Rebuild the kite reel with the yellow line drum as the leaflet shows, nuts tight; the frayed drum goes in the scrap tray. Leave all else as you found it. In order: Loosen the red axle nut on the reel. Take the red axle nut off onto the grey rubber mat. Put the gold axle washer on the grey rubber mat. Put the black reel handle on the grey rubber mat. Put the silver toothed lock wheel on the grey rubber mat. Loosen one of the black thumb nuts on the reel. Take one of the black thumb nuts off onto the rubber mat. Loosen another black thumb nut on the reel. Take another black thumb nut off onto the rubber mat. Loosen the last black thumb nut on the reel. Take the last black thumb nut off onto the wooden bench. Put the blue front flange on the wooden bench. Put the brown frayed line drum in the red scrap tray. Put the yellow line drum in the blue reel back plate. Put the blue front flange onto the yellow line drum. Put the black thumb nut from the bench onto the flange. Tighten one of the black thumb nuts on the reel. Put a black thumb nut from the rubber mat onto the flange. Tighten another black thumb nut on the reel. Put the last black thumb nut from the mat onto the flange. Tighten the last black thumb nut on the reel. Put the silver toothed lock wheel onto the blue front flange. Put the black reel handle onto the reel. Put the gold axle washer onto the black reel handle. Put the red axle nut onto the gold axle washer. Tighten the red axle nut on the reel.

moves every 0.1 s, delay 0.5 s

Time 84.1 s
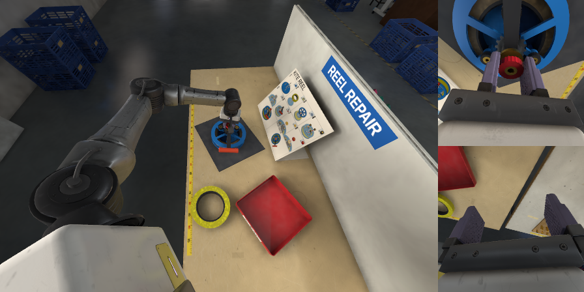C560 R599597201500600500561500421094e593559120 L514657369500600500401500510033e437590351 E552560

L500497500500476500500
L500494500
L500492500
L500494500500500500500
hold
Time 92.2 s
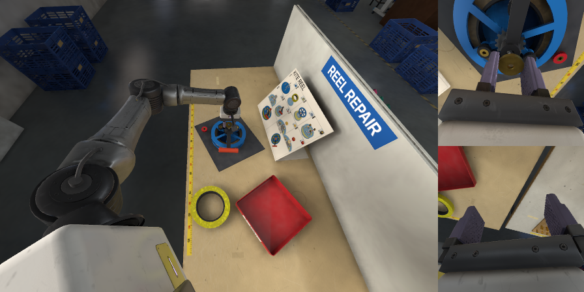C560 R600597201500600500561500421094e593559120 L511655373500600500400500499035e434590351 E552560

L480537525501488500500
L490537514
L497533505501498500500
L501526500
L500518499
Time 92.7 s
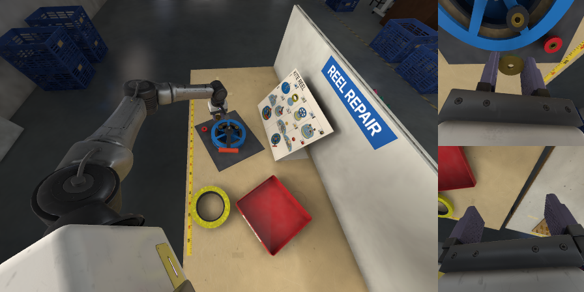C560 R599597201500600500561500421094e593559120 L496665392500600499406500467035e432593350 E552560

L500508500500500500500
L500502500
hold
hold
L500500500500500500516
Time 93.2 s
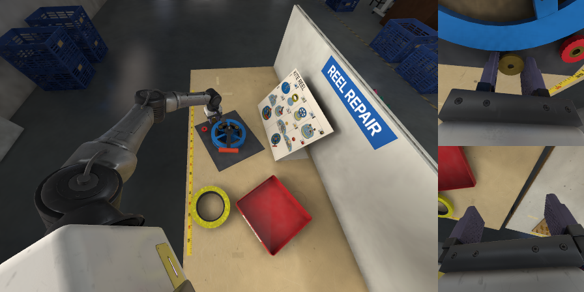C560 R599597201500600500561500421094e593559120 L492681397500600500409500459035e437600348 E552560

hold
L500500500
hold
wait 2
L500498500
L500489500
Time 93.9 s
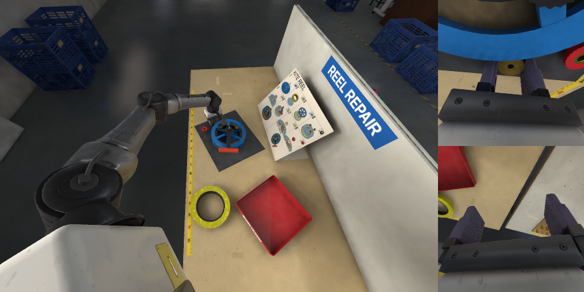C560 R599597201500600500561500421094e593559120 L492683397500600500409500459035e438602347 E552560

L501477499e491485505
L504464496500502500500
L509457490500505500500
L517460479500510500500
L524467469499515500500
